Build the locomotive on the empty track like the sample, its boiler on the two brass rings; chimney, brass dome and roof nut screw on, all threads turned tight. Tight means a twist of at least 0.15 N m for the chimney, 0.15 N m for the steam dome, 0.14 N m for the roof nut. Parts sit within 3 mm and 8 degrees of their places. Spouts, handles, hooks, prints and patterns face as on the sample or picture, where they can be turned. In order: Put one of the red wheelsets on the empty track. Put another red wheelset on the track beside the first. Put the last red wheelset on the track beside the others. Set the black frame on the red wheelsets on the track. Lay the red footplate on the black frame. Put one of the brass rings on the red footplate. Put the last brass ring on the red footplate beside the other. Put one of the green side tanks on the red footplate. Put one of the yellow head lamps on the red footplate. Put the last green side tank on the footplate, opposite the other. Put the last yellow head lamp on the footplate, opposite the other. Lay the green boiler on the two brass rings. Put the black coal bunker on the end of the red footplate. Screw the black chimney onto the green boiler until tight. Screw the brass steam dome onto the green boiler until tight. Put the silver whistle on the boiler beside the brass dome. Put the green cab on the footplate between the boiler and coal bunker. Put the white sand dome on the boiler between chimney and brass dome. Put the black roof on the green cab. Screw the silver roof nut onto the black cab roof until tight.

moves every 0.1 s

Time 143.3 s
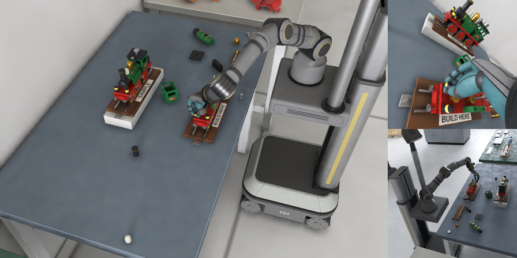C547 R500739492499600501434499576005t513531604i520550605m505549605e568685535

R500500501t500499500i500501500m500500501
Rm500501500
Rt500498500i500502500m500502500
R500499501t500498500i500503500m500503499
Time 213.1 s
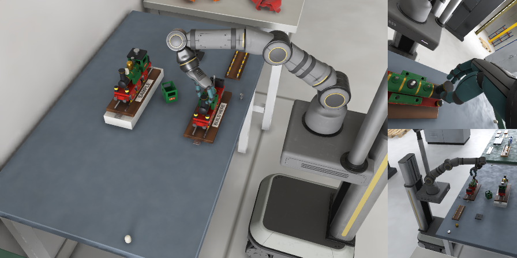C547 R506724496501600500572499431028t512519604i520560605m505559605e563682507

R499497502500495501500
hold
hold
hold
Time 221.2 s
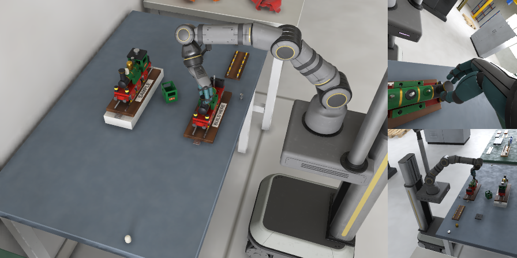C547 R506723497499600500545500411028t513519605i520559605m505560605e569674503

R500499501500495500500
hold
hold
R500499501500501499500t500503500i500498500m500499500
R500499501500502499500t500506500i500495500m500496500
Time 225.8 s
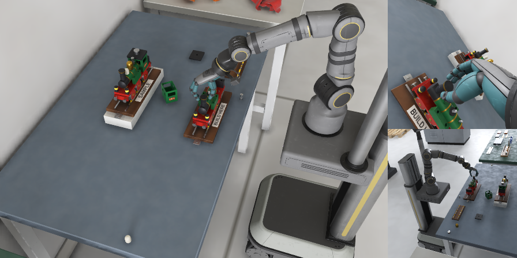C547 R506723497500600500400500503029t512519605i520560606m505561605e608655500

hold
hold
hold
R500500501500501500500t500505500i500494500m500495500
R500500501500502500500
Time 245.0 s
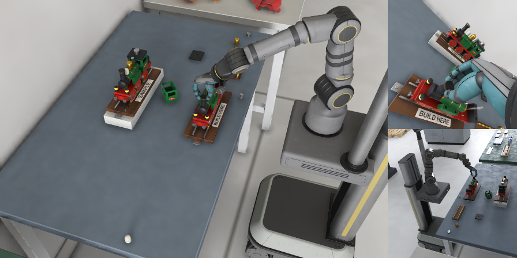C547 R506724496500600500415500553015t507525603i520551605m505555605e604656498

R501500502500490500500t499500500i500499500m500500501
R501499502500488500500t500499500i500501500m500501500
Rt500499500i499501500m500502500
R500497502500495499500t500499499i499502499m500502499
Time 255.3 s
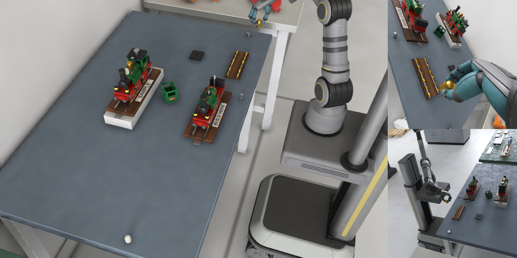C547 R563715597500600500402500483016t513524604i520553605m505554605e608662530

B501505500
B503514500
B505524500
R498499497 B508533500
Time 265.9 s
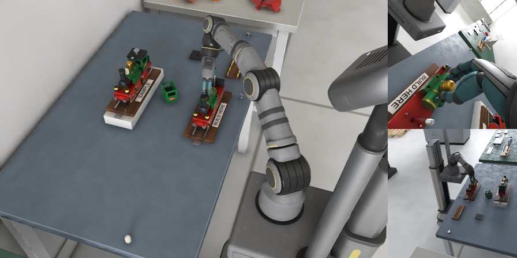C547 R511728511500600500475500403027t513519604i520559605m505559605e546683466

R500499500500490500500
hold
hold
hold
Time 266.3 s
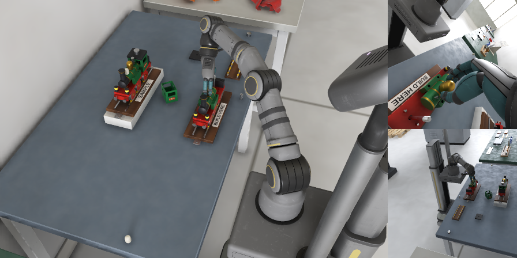C547 R511727511500600500481500402027t513519604i520559605m505559605e547686468

hold
R500500500500502500500t500504500i500497500m500497500
R500500500500503500500t500505500i500495500m500496500
R500500500500504500500m500496500
R500500500500504500500t500499500i500495500m500496500
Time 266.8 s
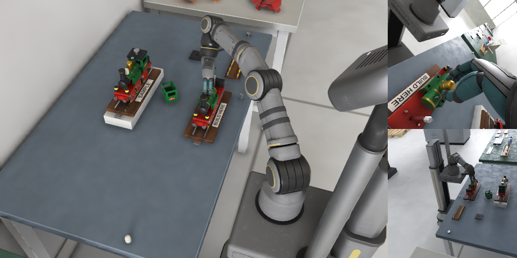C547 R511728511500600500478500402020t513522604i520555605m505555605e548685468

R500500499500505500500i500495500m500496500
R500500500500505500500i500497500m500501500
R500500500500505500500t501505499i500499499m500499499
R499500500500506500500t501511498i499497499m500497499
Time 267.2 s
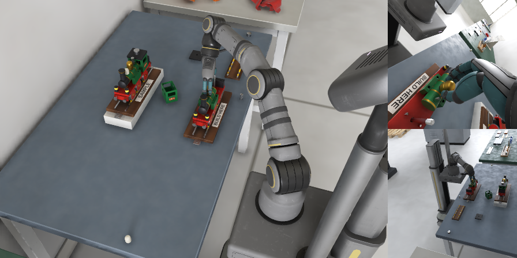C547 R511728511500600500473500404019t513522604i520553605m505554605e549684467

R499500500500516500500t501512497i499496498m500495498
R499499500500529500500t501508498m500496499
R499499500500546500500t501509498i499495499
R499499500500558500500
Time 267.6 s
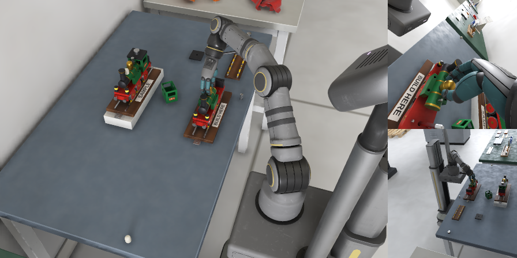C547 R511728511500600500443500418017t513523604i520553605m505553605e553679464

R499499500500567500500
R500499500500570500500m500496499
R500500500500572500500t501510498
R500500500500572500500t501511497i499495498m500496498
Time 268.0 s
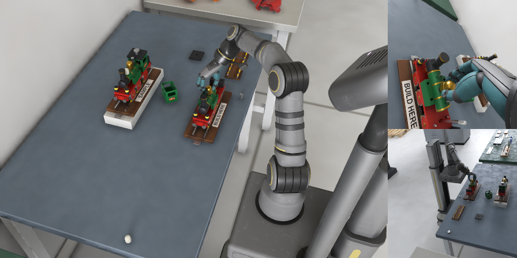C547 R510728511501600500405501470017t512523604i520552605m505553605e559665449

R500500500500572500500t502513497m500495498
R500500500501571500500i499494498
R501500501501568501500i499495498
R501500500501563500500
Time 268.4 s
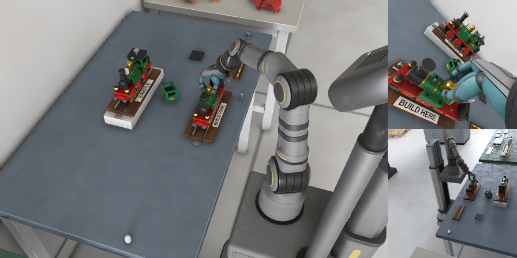C547 R511728511501600499416501554017t512524604i520553605m506554605e559657431

R500500500501558500500
R499500500501554500500
R498500500501551501500
R498500500501551500500i499493498m499493497
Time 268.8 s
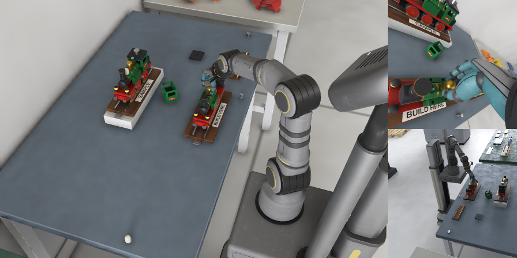C547 R511728511501600499455501589017t512524604i520553605m506554605e559656423

R498500501501553500500
R499500501501557499500
R499499501502562499500
R499499501502567498500
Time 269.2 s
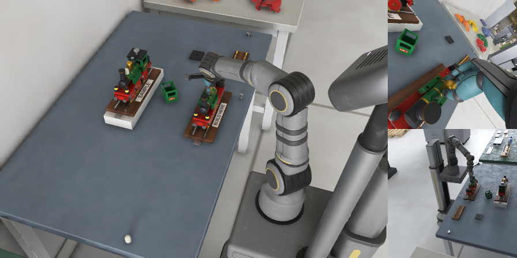C547 R511728511499600498522502598016t512525604i520554605m505555605e556656426

R499499501502570498500e471516542
R500499501501572498500
R500500500501572498500
R500500500500573499500
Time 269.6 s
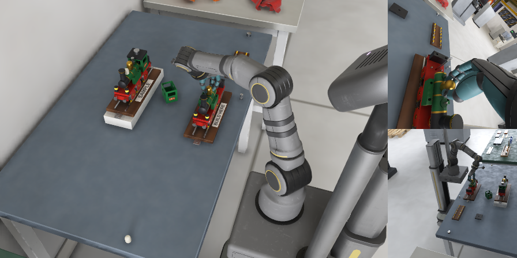C547 R511728511499600500584501554016t512524604i520553605m505554605e546662439

R500500500500572499500
R500500499500570499500
R500500499500562498500
R500500499499550499500
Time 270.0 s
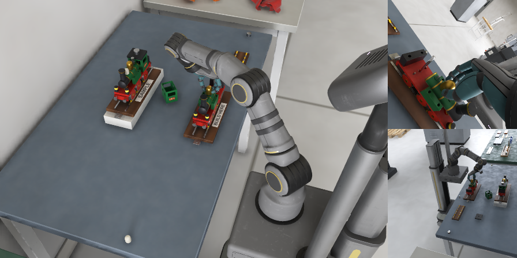C547 R511728511499600500598501483016t513524604i520553605m505554605e536674452

R500499499499532499500
hold
hold
R500499499500502500500
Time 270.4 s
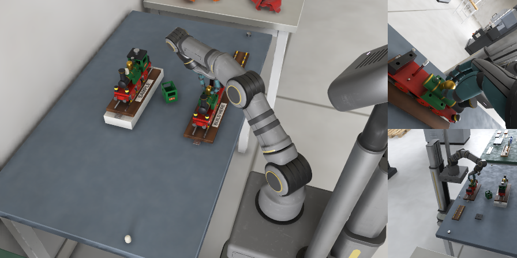C547 R511728511500600500593500463016t513524604i520553605m505553605e533680457

hold
hold
Rm500495498
R500500499500499500500t501505498i499497499m500497499
R500500499500495500500t500499500i500501500m500501500
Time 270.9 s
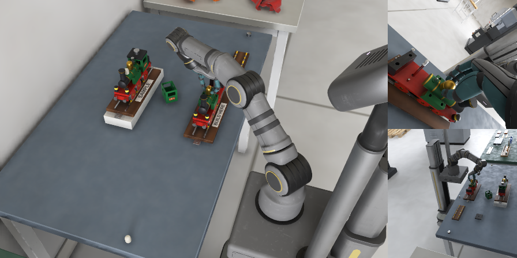C547 R511728511500600500593500462017t513524604i520553605m505553605e533680457

R500500499500484500500
R500499500500471500500t500499500i500502500m500502500
R500499500500454500500t500498500i500502500m500502500
R500499500500441500500t500497500i500503500m500503500
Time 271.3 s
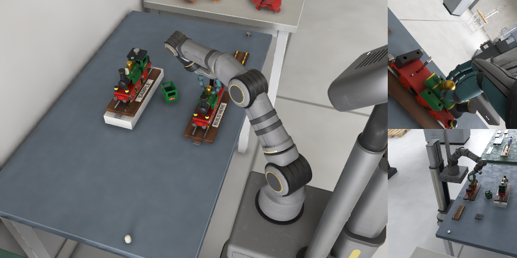C547 R511728511500600500599500487021t513521604i520555605m505555605e535675452

R500499500500432500500
R499499500501428500500i500502500m500502500
R500499500501427500500i500502500m500502500
R499499499501427500500
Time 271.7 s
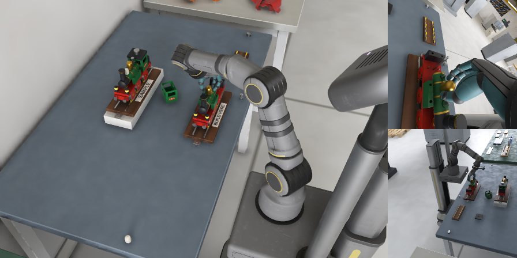C547 R511728511499600500581501559026t513519604i520558605m505558605e544662439

R500500499500427499500
R499500499500428499500
R499500499500433500500
R499499499501438501500
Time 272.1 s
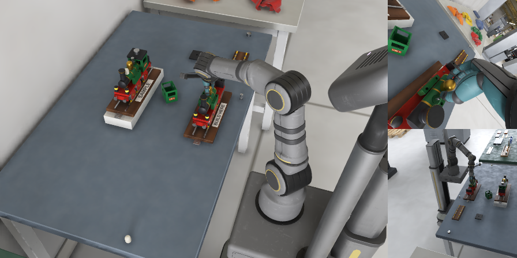C547 R511728511500600498525501597027t513519604i520559605m505559605e555656426

R500499500501443501500
R500498502502447501500
R500498503502450500500
R500499503502449500500
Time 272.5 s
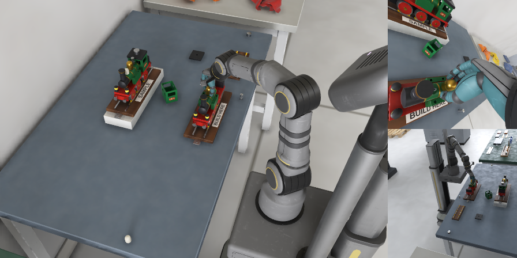C547 R511728510500600499457502590027t513519604i520559605m505559605e559655423

R500499502501445500500
R499499502501440501500
R498498502501435502500e503510541
R497498502500430502500
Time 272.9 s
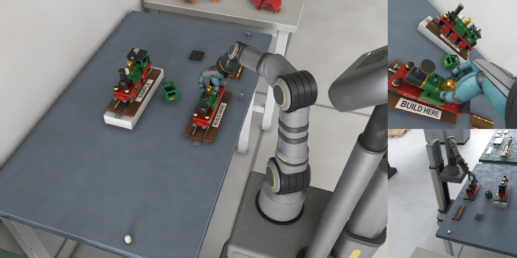C547 R511728511502600499413502549027t513519604i520559605m505559605e559657431

R498498501500428502500
R499499500500427502500
R500500500500427501500
R501500500500427501500
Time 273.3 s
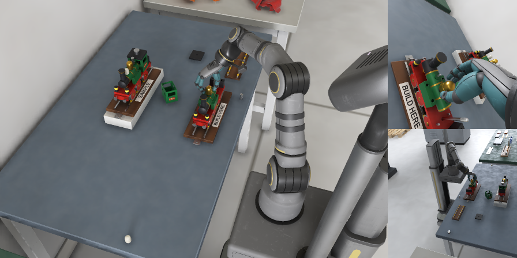C547 R510728511501600501404501472027t513519604i520559605m505559605e559665449

R501501500499427500500
R501500500499429500500
R501500500499436500500
R500500499499447500500
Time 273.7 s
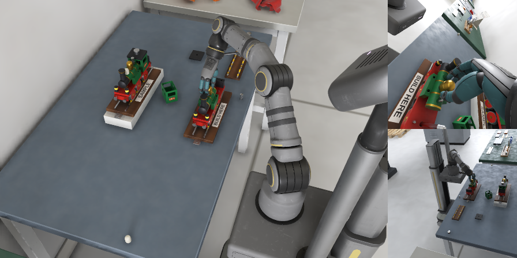C547 R511728511500600500451500413027t513519604i520559605m505559605e552679464

R500500499500465500500
hold
hold
hold
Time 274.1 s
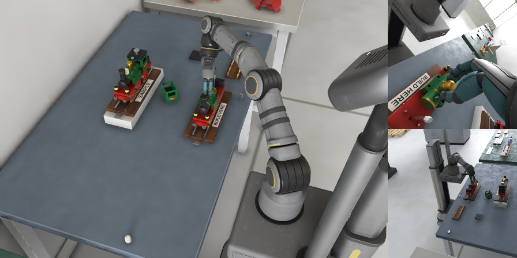C547 R511728511499600500480500402027t513519604i520559605m505559605e548685467

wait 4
R500499500
hold
hold
R499499500500501499500t500505500i500495500m500496500
R499499499500503499500
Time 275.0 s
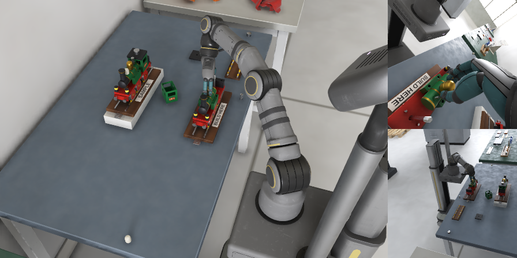C547 R511728511500600500480500402023t513521604i520557605m505557605e547685467

R499499499500504500500t499505500i500495500m500496500
R500499499500504500500t499500500i500495500m500496500
R500500500500504500500i500495500m500496500
R500500500500504500500i500495500m500496500
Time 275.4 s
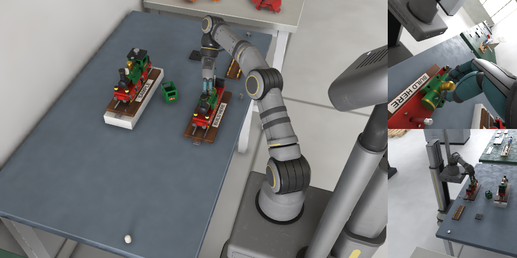C547 R511728511500600500475500403019t513521605i521552606m505553605e548684467

R500500500500505500500t500503500i499499500m501500500
R500500500500507500500t501509498i499497499m500499499
R500500501500516500500t501514497i499495498m500496498
R499500501500529500500t502515495i499493497m499494497
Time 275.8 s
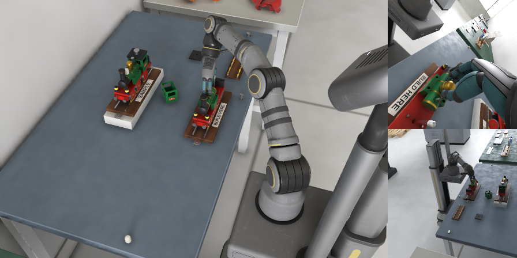C547 R511728511500600500465500406017t512523605i520552606m505553605e549682466

R499500500500545500500t502514496
R499499500500558500500t502514496i498492497m500493497
R499499500500567500500i498492498m500493498
R500499500500570500500
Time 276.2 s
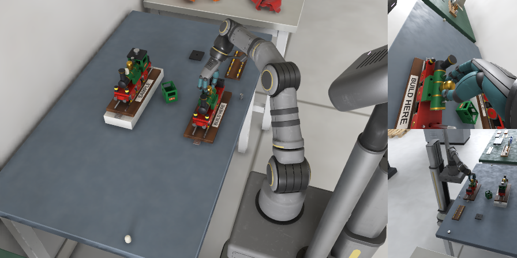C547 R511728511501600500417501444016t512523604i520552605m505553605e557672458

R500500500500572501500
R500500500500572501500
R500500500500572500500
R500500500500571500500
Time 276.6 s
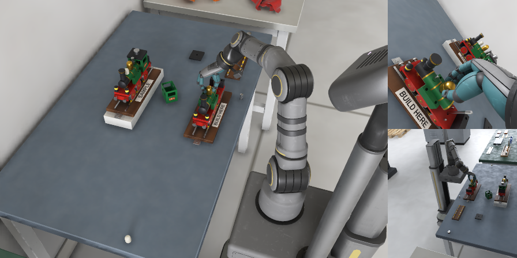C547 R510728511501600499402501519016t511523604i520551606m505553605e559660440

R501500500501567500500
R501500500501563500500
R501500500501558500500
R499500500501554500500
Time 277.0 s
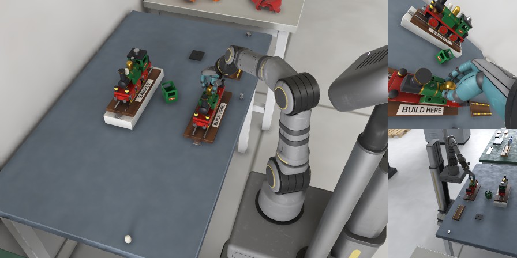C547 R511728511501600499431501573016t511523604i520551606m505553605e559656426

R498500500501551500500t504514496
R497500500501551500500
R498501500501553500500
R499500501501557499500
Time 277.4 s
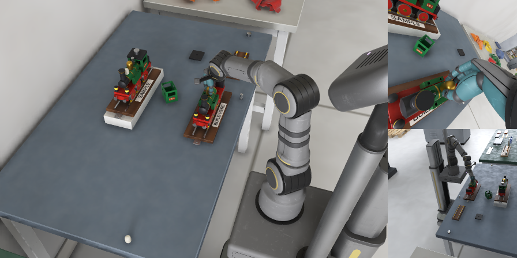C547 R511728511499600498488502599016t511524604i520552606m505554605e558655423

R499500501501562498500
R499500501502567498500t504512497i498491497m500492497e477511535
R499500501502570498500
R500500500501572498500
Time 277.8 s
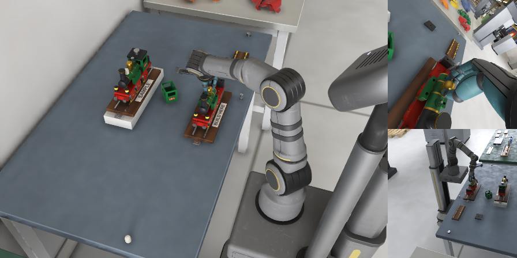C547 R511728511499600499557501582016t513524604i520552606m505553605e552658432

R500500500501572498500
R500500500500572498500
R500500499500572498500
R499500499500570499500
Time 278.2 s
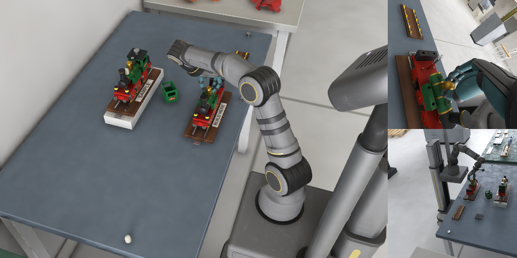C547 R511728511499600500598501517016t513523604i520552606m505552605e540667446

R499500499500562499500
R499500499500550499500
R499500499500532499500
R499500500500517499500
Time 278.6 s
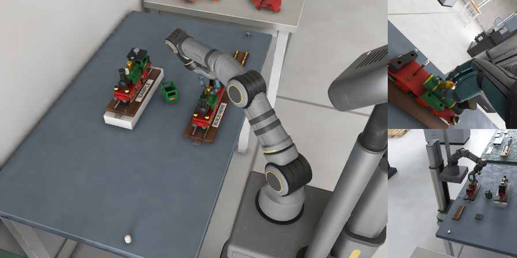C547 R511728511500600500594500466016t514523604i520552606m505552605e534678455

hold
Rt500514496i499491497
R500500500
hold
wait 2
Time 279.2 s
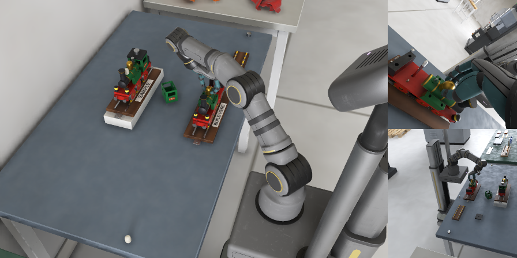C547 R511728511500600500593500462016t513523604i520552606m505552605e533680457

R500501500
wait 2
Rt501513496i498492497m500494497
R500501500500499500500t500506499i499496499m500497499
R500501500500495500500t500499500i500501500m500501500
R500501500500484500500
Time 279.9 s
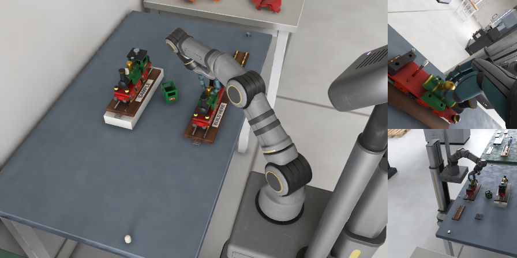C547 R511728511500600500594500465018t513522605i520553606m505553605e534679456

R500500501500471500500t500499500i500502500m500502500
R500499501500454500500t500498500i500502500m500502500
R500499501500441500500t500497500i500503500m500503500
R500499500500432500500t499496500i500506500m500505500
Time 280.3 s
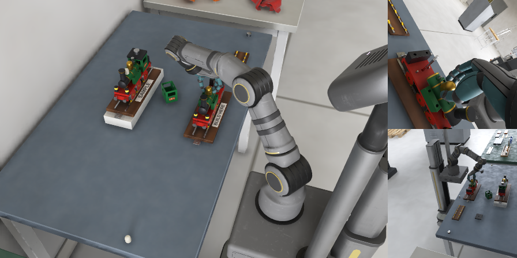C547 R511728511500600500599501513024t513519605i520556606m505556605e537671449

R499499499500428500500t499498500i500504500
R500499499500427499500t499500500
R499499499500427499500t500501500
R500500499500427500500
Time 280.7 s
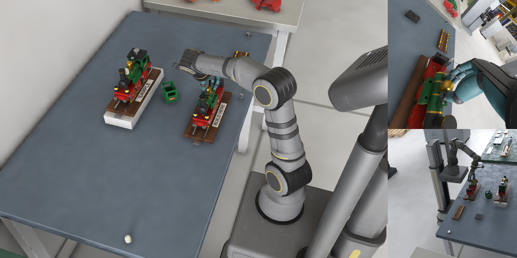C547 R511728511500600499560501580028t513518605i520559606m505559605e547660435

R499500499500428500500t500501500
R499500499500433500500i500501500
R499500500501438500500
R499499501501444501500
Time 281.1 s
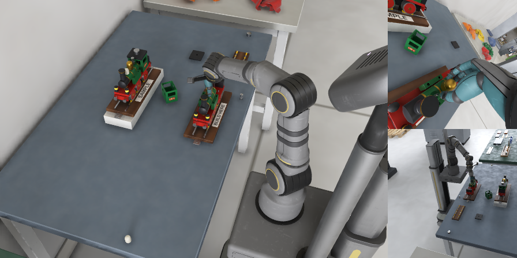C547 R511728510501600498491502600028t513519605i520560606m505559605e556656424

R500499502501447501500
R501498503501450501500
R501498503501449500500
R499498503501445501500
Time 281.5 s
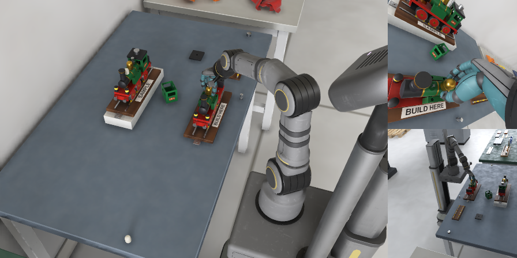C547 R511728511502600498440502580028t513519605i520560606m505559605e559656424

R498498502501440501500
R497499501501434502500e503510540
R498499501501430502500
R498499501500428503500
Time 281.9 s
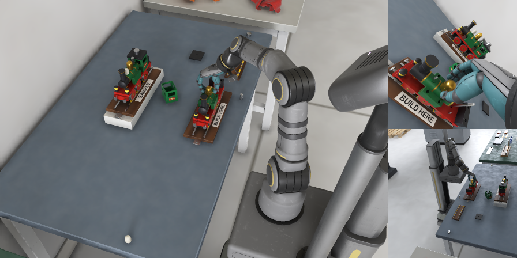C547 R511728511502600500402502522028t513519605i520560606m505559605e559658435

R500499500500427502500
R500500500500427501500
R501500500500427501500
R500500500499427500500
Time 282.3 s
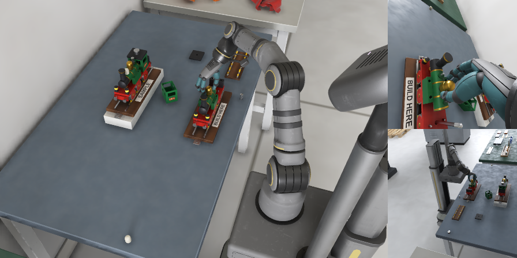C547 R511728511500600501417501445028t513519605i520560606m505559605e558668453

R501500500499428500500
R501500500499436500500
R500500499499447500500
R500500499499466500500
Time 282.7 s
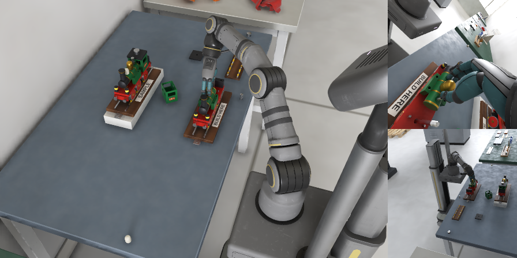C547 R511728511500600500470500404027t513519605i520560606m505559605e550682466

hold
R500499500500493500500
hold
hold
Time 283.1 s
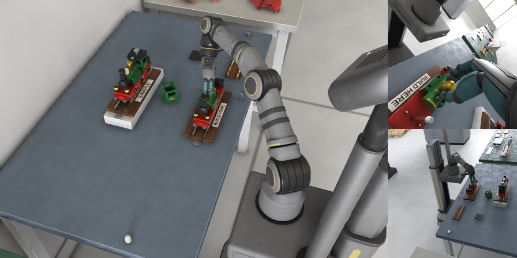C547 R511728511500600500481500402027t513519605i520560606m505559605e547685467

hold
R500500500500502499500t500505500i500494500m500495500
R500500500500503499500
R499500500500504500500t500505500i500493500m500495500
R499499499500504500500t500500499i500493500m500495500
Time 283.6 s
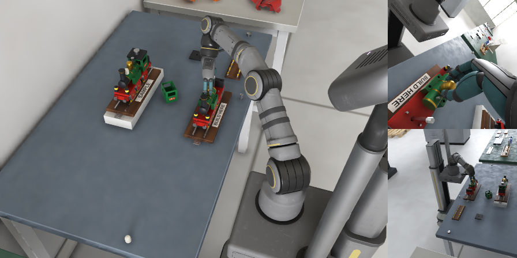C547 R511728511500600500478500403019t513523605i520554606m505555605e547685467

R499499499500504500500t500502499i499498499m500499499
R500500500500505500500t501508498i499496499m500498499
R500500501500505500500t501515497i499495498m500496498
R500500500500507500500t501515496i499494498m500495498
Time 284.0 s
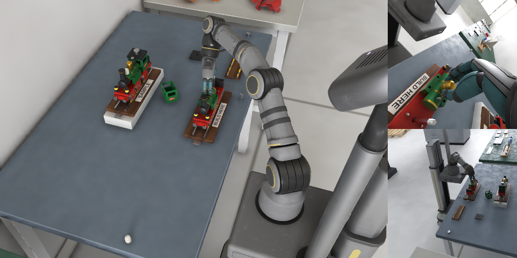C547 R511728511500600500473500404017t513524604i520553606m505555605e548684467

R499500500500516500500t501514496i499492497m500493498
R499499500500529500500
R499499500501545500500t502514496
R499499500501558500500
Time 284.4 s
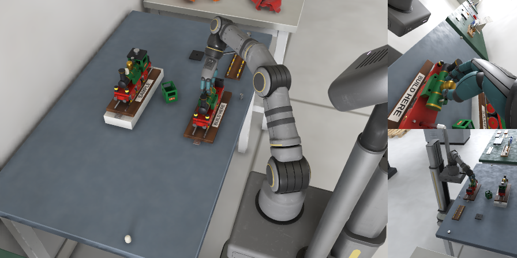C547 R511728511500600500443500418016t512524604i521552605m505554605e552679464

R500499500500567500500
R500499500500570500500
R500499500500572501500
R500500501500572500500
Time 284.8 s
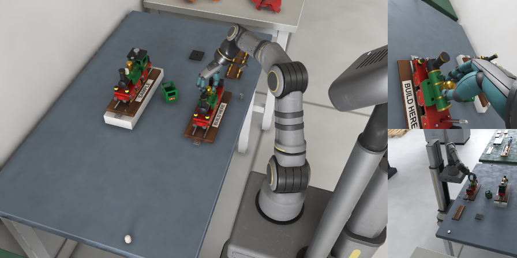C547 R510728511501600500402501480016t512524604i521552605m505554605e559665449

R501500501500572500500
R501500501501571500500
R501500501501568500500
R501500501501563500500
